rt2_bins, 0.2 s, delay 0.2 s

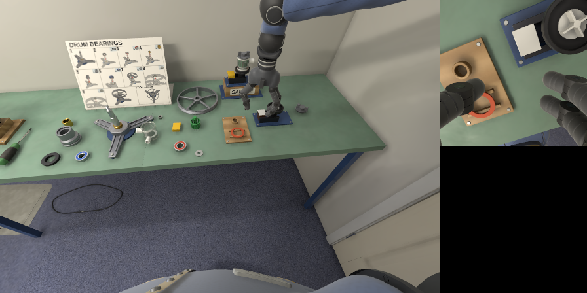R 748 -161 110, 0 0 -100, -32 -95 0, 66, tips 0 -45 176, 15 43 178, -15 43 178. Base. Camera 133 -5 605, 64 0 -77, 0 -100 0

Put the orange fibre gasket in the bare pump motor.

0 114 152 115 127 130 98 145 128 128 128 128 128 128 128 128 128 128 128 128
